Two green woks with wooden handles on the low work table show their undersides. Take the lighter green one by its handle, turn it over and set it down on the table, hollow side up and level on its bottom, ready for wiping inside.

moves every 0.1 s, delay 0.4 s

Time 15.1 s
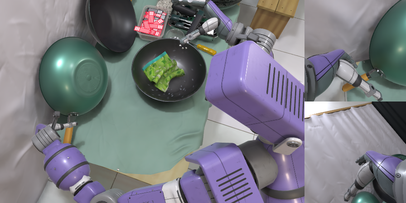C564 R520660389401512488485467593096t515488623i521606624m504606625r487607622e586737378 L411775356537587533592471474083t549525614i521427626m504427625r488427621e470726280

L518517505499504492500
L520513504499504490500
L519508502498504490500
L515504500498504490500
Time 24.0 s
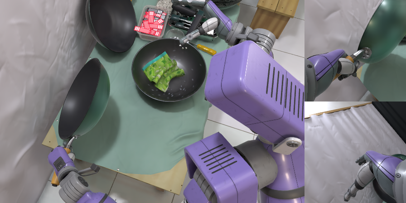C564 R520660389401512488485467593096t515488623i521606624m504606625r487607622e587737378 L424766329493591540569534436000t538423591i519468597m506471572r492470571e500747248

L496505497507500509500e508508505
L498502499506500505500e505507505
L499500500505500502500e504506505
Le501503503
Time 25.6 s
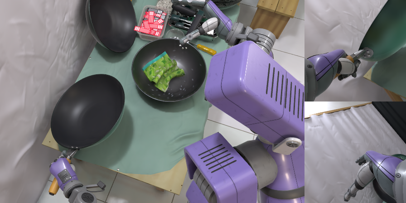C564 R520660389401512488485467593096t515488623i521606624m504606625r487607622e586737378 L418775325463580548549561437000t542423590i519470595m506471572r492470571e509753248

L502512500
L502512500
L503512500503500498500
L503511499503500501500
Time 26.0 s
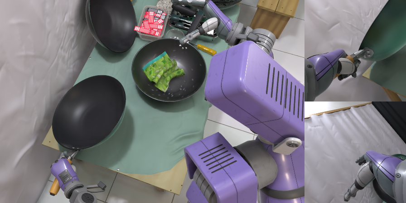C564 R520660389401512488485467593096t515488623i521606624m504606625r487607622e586737378 L418778325464580548550560437000t542423590i519470595m506471572r492470571e509754248

L504511498502500504500
L504509498502500507500
L505506497503500508500
L506503498505500508500
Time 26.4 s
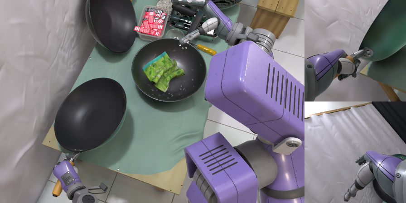C564 R520660389401512488485467593096t515488623i521606624m504606625r487607622e586737378 L419784325464580548550560437000t542423590i519470595m506471572r492470571e511757251

L506501499506500509500
L506500499506500509500
L506501498505501509500
L505501498505501508500t498490488
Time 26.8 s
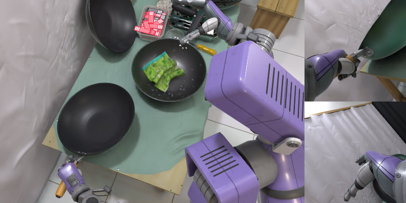C564 R520660389401512488485467593096t515488623i521606624m504606625r487607622e586737378 L420789324455576547542565436000t542421588i519470594m506471572r492470571e517762255

L505502498505501507500
L504502499504501505500
L504501500502501504500t498492490i500502498
hold
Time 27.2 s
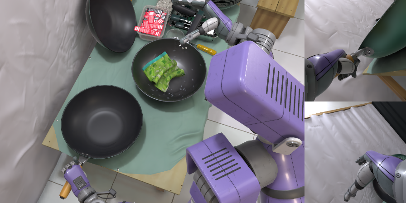C564 R520660389401512488485467593096t515488623i521606624m504606625r487607622e586737378 L422789323442564551528574439000t542420586i519470594m506471572r492470571e525768266

L502500500
L501500499502501500500
hold
L500499500
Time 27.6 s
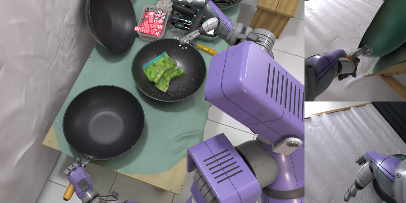C564 R520660389401512488485467593096t515488623i521606624m504606625r487607622e586737378 L423790323437557552522578441000t542419585i519470595m506471572r492470571e528770270

hold
L500500500497501502500t486532532i502454532m499480541r496481539
Lt461581537i503442531m498455552r495461549
Lt454589526i500437517m498449542r495454541
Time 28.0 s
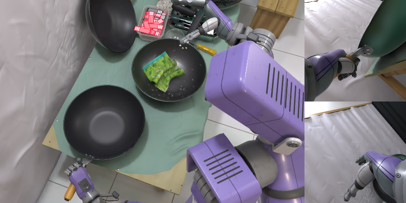C564 R520660389401512488485467593096t515488623i521606624m504606625r487607622e586737378 L423790323437557553522579442000t543419585i519470595m506471572r492470571e528770270

L500500500500500500500t474556507i499469500r499457515
Lt501519499i499489499m500478504
Lt512504502i500496500m500479501r500477500
Lt510501502i501499501
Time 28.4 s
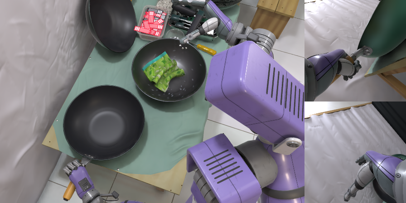C564 R520660389401512488485467593096t515488623i521606624m504606625r487607622e586737378 L423790323436557552520577440020t521468623i522423626m504443618r488445614e527770270

hold
hold
hold
L502499498
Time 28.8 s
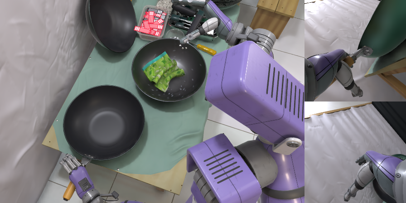C564 R520660389401512488485467593096t515488623i521606624m504606625r487607622e586737378 L423790323436557551520577440083t510505624i520402625m504411626r488410622e527770270

L504495497
L509490494
L514484491
L518479488e518495478
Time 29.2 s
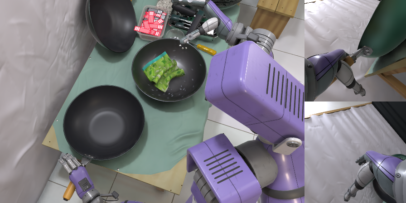C564 R520660389401512488485467593096t515488623i521606624m504606625r487607622e586737378 L423790323436557552520577440088t515505625i521402626m504402625r487401622e527770270

L520475486
L520472486
L519470486
L518470486
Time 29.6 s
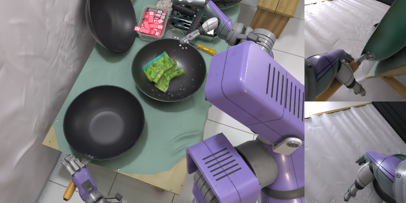C564 R520660389401512488485467593096t515488623i521606624m504606625r487607622e586737378 L428785320436557551520577440088t515505625i521402626m504402625r487401622e531769266

L518469486
L517470487
L514473488
L511478490
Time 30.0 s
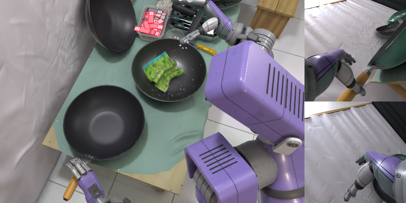C564 R520660389401512488485467593096t515488623i521606624m504606625r487607622e586737378 L436773314436557551520577439088t515505625i521402626m504402625r487401622e539766256

L508485494
L504491497
L501496499
hold
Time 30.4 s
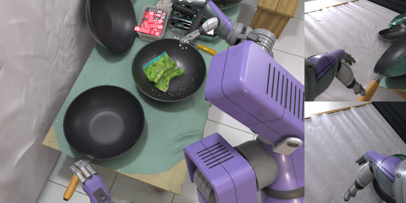C564 R520660389401512488485467593096t515488623i521606624m504606625r487607622e586737378 L442761308436557551520577439088t515505625i521402626m504402625r487401622e545761247

hold
hold
hold
hold
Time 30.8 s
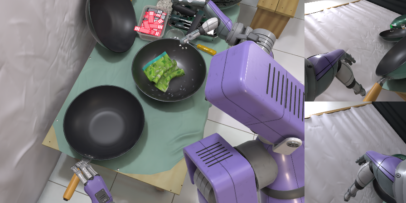C564 R520660389401512488485467593096t515488623i521606624m504606625r487607622e586737378 L444757307436557551520577440088t515505625i521402626m504402625r487401622e546759244

hold
hold
hold
hold
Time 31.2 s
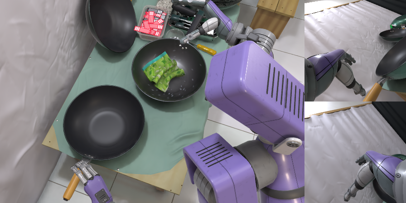C564 R520660389401512488485467593096t515488623i521606624m504606625r487607622e586737378 L444757307436557551520577440088t515505625i521402626m504402625r487401622e546759244

hold
hold
hold
hold
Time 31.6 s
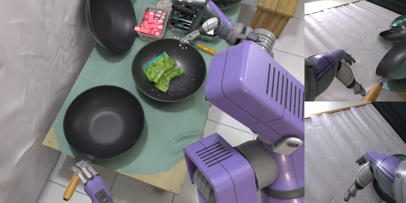C564 R520660389401512488485467593096t515488623i521606624m504606625r487607622e586737378 L444757307436557551520577440088t515505625i521402626m504402625r487401622e546759244

done
